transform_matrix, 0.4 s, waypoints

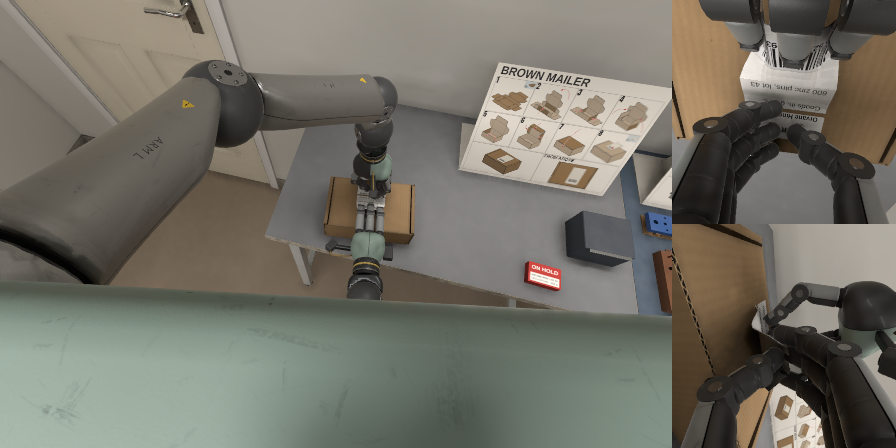R 471 -62 118, 98 -5 -17, 17 -1 99, 0, tips 0 -9 144, 23 1 144, 0 7 148, -23 -1 145. L 554 -68 94, 1 -8 -100, 5 100 -8, 5, tips 0 12 144, 23 -11 146, 0 -11 147, -23 -11 147. Base. Head 3 66. Camera 112 3 822, 41 2 -91, 5 -100 0
right matrix: 0.055 0.172 0.984 0.471 0.999 -0.006 -0.054 -0.062 -0.004 0.985 -0.172 0.118; gripper: 0.000; thumb: 0.000 -0.009 0.144; index: 0.023 0.001 0.144; middle: 0.000 0.007 0.148; ring: -0.023 -0.001 0.145
left matrix: -0.999 0.053 0.015 0.554 0.051 0.995 -0.081 -0.068 -0.019 -0.080 -0.997 0.094; gripper: 0.005; thumb: 0.000 0.012 0.144; index: 0.023 -0.011 0.146; middle: 0.000 -0.011 0.147; ring: -0.023 -0.011 0.147
base: 0.000 0.000 0.000
head: 0.054 1.144

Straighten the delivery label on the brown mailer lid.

right matrix: 0.054 0.172 0.984 0.472 0.999 -0.007 -0.054 -0.062 -0.003 0.985 -0.172 0.120; gripper: 0.006; thumb: 0.000 -0.015 0.143; index: 0.023 0.007 0.144; middle: 0.000 0.013 0.147; ring: -0.023 0.006 0.145
left matrix: -0.998 0.055 0.013 0.552 0.054 0.995 -0.083 -0.068 -0.018 -0.082 -0.996 0.086; gripper: 0.007; thumb: 0.000 0.013 0.145; index: 0.023 -0.012 0.147
head: 0.052 1.141
